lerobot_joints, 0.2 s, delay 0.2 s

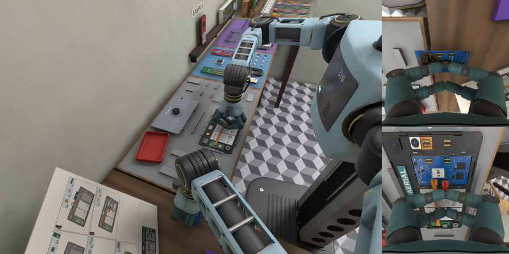R joints 79 33 -93 118 -103 82 92, 367 -41 11, 1 8 -100, -99 11 0, 0, tips 19 -7 109, 19 7 109, -19 6 108, -19 -6 108. L joints 76 79 -85 123 -103 78 129, 416 303 31, 14 -1 -99, 12 99 1, 8, tips 19 12 109, 19 -12 109, -19 -6 107, -19 6 107. Torso joints 618. Base. Camera 318 499 586, 24 -64 -73, -95 -30 -5
{"right_j1.pos": 79.2, "right_j2.pos": 32.7, "right_j3.pos": -93.1, "right_j4.pos": 117.7, "right_j5.pos": -102.6, "right_j6.pos": 81.5, "right_j7.pos": 92.2, "right_grip.pos": 0, "right_thumb_x.pos": 18.6, "right_thumb_y.pos": -6.7, "right_thumb_z.pos": 108.9, "right_index_x.pos": 18.6, "right_index_y.pos": 7.1, "right_index_z.pos": 108.9, "right_middle_x.pos": -18.6, "right_middle_y.pos": 5.8, "right_middle_z.pos": 108.2, "right_ring_x.pos": -18.6, "right_ring_y.pos": -5.7, "right_ring_z.pos": 107.9, "left_j1.pos": 75.8, "left_j2.pos": 78.6, "left_j3.pos": -85.2, "left_j4.pos": 123.4, "left_j5.pos": -102.8, "left_j6.pos": 77.8, "left_j7.pos": 128.9, "left_grip.pos": 7, "left_thumb_x.pos": 18.6, "left_thumb_y.pos": 11.9, "left_thumb_z.pos": 109.0, "left_index_x.pos": 18.6, "left_index_y.pos": -11.9, "left_index_z.pos": 109.0, "left_middle_x.pos": -18.6, "left_middle_y.pos": -6.1, "left_middle_z.pos": 107.4, "left_ring_x.pos": -18.6, "left_ring_y.pos": 5.9, "left_ring_z.pos": 107.4, "t1.pos": 617.6, "forward.pos": 0.0, "left.pos": 0.0, "turn_left.pos": 0.0}

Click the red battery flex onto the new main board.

{"right_j1.pos": 78.6, "right_j2.pos": 32.7, "right_j3.pos": -93.6, "right_j4.pos": 117.3, "right_j5.pos": -103.4, "right_j6.pos": 80.9, "right_j7.pos": 92.5, "right_grip.pos": 0, "right_thumb_x.pos": 18.6, "right_thumb_y.pos": -2.7, "right_thumb_z.pos": 105.8, "right_index_x.pos": 18.6, "right_index_y.pos": 0.2, "right_index_z.pos": 103.9, "right_middle_x.pos": -18.6, "right_middle_y.pos": 0.5, "right_middle_z.pos": 104.4, "right_ring_x.pos": -18.6, "right_ring_y.pos": -0.8, "right_ring_z.pos": 104.1, "left_j1.pos": 75.8, "left_j2.pos": 78.6, "left_j3.pos": -85.2, "left_j4.pos": 123.4, "left_j5.pos": -102.8, "left_j6.pos": 77.8, "left_j7.pos": 128.9, "left_grip.pos": 0, "left_thumb_x.pos": 18.6, "left_thumb_y.pos": 7.3, "left_thumb_z.pos": 105.8, "left_index_x.pos": 18.6, "left_index_y.pos": -5.5, "left_index_z.pos": 104.6, "left_middle_x.pos": -18.6, "left_middle_y.pos": -2.4, "left_middle_z.pos": 104.8, "left_ring_x.pos": -18.6, "left_ring_y.pos": 2.2, "left_ring_z.pos": 104.8, "t1.pos": 617.6, "forward.pos": -0.2, "left.pos": -0.2, "turn_left.pos": 0.0}
